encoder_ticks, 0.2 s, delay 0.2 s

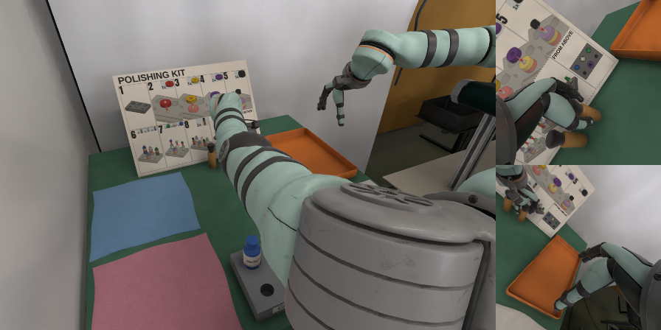R joints 96 45 -77 96 -147 90 -130, 576 -62 210, 0 0 -100, 100 0 0, 81, tips 13 -10 103, 18 89 104, 3 90 105. L joints 74 14 -11 24 41 -59 18, 738 173 56, 0 0 -100, -99 14 0, 32, tips 13 -17 105, 18 -61 105, 3 -62 105. Torso joints 241. Base. Camera -11 349 532, 78 -25 -58, -30 -95 0
3139,2562,1169,3143,380,3071,571,81,13,-10,103,18,89,104,3,90,105,2893,2210,1923,2319,2510,1373,2248,32,13,-17,105,18,-61,105,3,-62,105,241,0,0,2048

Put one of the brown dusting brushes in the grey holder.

3139,2562,1169,3143,380,3071,571,81,13,-10,103,18,89,104,3,90,105,2893,2210,1923,2319,2510,1373,2248,5,13,-26,105,18,-54,105,3,-53,105,241,0,0,2048
